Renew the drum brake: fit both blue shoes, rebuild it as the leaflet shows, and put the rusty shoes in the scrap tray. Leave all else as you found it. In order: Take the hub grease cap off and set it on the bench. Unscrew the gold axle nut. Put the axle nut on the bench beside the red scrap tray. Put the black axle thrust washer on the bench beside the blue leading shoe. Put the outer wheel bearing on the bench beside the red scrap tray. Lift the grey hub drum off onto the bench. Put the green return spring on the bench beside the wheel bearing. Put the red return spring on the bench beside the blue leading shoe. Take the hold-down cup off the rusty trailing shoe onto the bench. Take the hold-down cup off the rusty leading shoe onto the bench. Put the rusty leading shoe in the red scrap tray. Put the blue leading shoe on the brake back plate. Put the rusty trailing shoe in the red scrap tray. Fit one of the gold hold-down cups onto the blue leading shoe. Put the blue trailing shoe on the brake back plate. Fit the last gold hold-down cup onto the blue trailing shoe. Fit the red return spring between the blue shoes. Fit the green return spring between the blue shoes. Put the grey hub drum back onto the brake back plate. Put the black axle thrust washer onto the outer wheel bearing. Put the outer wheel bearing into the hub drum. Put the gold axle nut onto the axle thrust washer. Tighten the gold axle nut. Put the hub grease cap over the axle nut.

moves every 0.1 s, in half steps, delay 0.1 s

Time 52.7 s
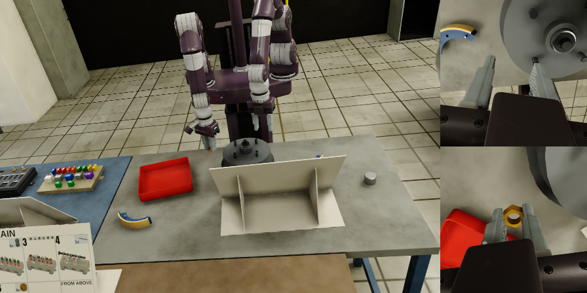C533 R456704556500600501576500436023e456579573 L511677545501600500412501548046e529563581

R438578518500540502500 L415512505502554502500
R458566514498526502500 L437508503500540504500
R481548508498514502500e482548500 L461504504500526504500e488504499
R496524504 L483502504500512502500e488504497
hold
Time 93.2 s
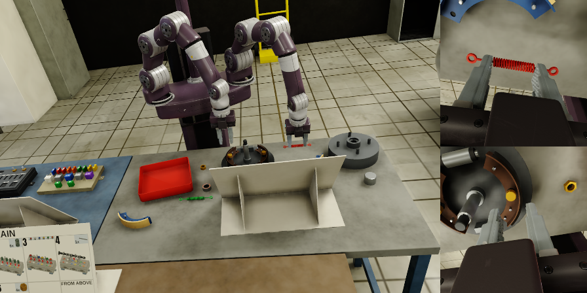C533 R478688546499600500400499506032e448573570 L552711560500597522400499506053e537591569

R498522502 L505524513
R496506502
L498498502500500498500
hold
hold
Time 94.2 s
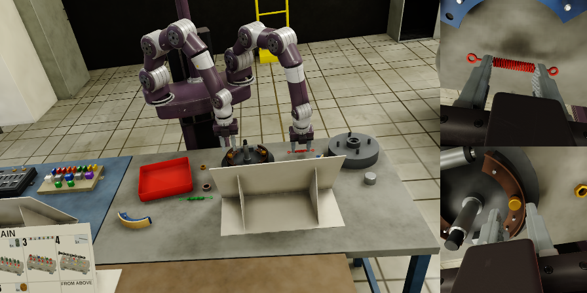C533 R479698546499600501400499506032e453580566 L555721563501597526400500506053e541600567

R498522502 L498510500
R498510502498500500500 L498504502
hold
hold
R498498500500500500468
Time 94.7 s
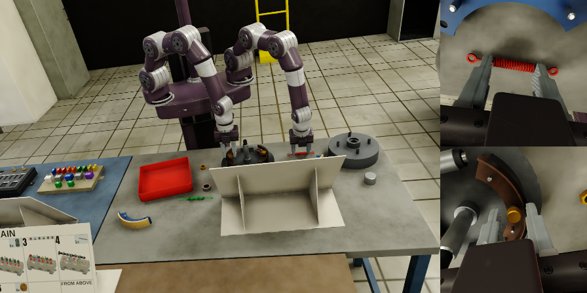C533 R479705546499600500400499506032e455585565 L555723563502597525400500506053e541602567

hold
hold
R500498502
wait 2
L498500502
L498498502500500500512
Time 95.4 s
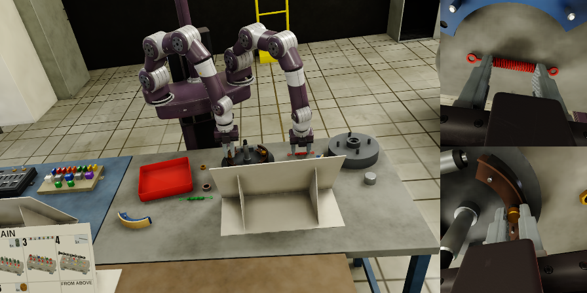C533 R479705546499600500400499506017e455585565 L555723563502597526400500506053e541602567

hold
hold
hold
R500496502 L498494502
R500478502 L496478500
R498458502 L488456497
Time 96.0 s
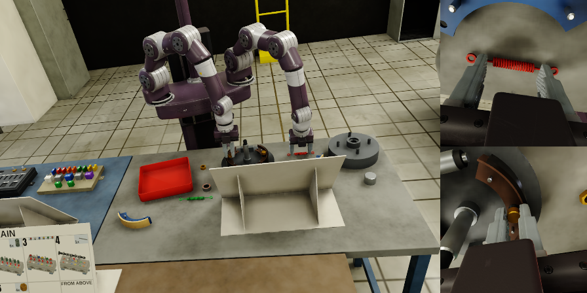C533 R479705546499600500400499506017e455584565 L555723563502597526400500506065e541602567

R486444501 L465436488
R468448495 L438424477500500500467
R443480486 L423422470498500500500
R422518480 L417426465494500501500
R416542479 L417428463488498503500
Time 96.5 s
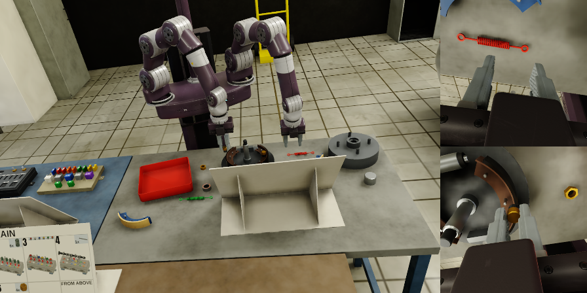C533 R473694545499600500400499506017e447576566 L544707558503597525400501507032e530587568

R416554479 L417430463483498504500
R420562481 L417432463479500504500
R427566484 L417436463477500504500
R449558491 L425462466477500504500
R472544495 L438494473481500504500
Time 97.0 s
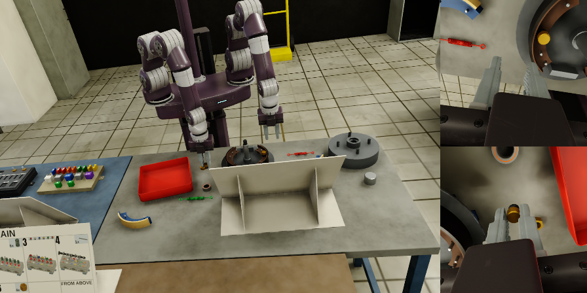C533 R452709539500600501400499506017e441585554 L522688548502600508400501506032e513571576

R490524497 L465522484
R498508500 L488538495
R500500502 L498528500
hold
hold
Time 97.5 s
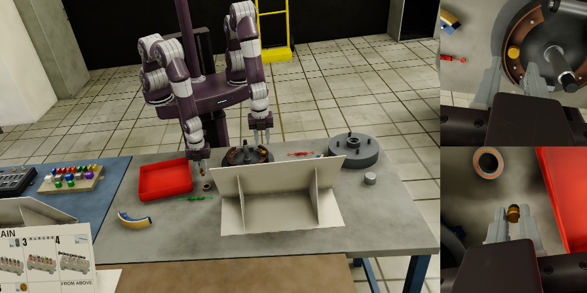C533 R448716538499600500400499506017e441590551 L514693544500600501400500506032e509573574

L498498504
R498500502 L500502502
R498508500 L500512500
R500518500 L500524500
R500524500 L498538502
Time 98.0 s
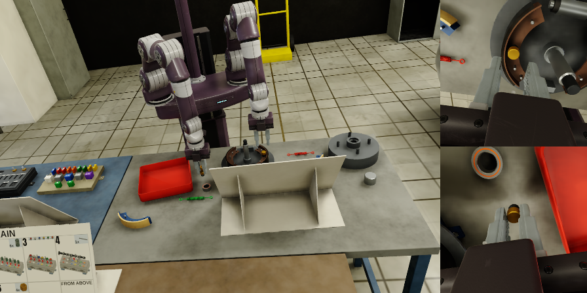C533 R448716538499600500400499506017e441591550 L514694544500600500400500506032e509574573

R500522502 L498544502
R498518502 L498536504
R498510502 L500522504
R498504504 L500510502
hold
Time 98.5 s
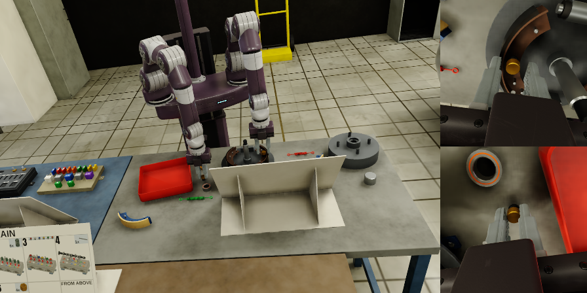C533 R448722538499600500400499506017e442596548 L514704544500600501400500506032e510581567

hold
R500502502500500500515 L498498502498500500468
hold
hold
R498498502
